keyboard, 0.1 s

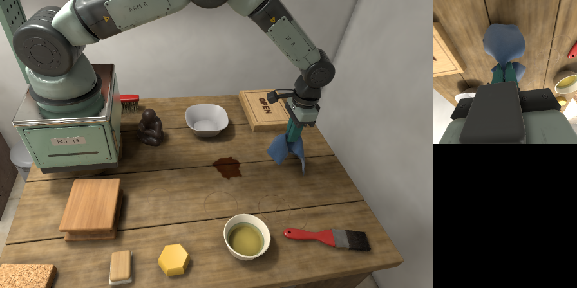R 270 558 628, 0 100 0, 19 0 -98, 8. Camera 692, 6 70 72, 100 -9 0

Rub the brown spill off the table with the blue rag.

> a22 r3 s3 x2
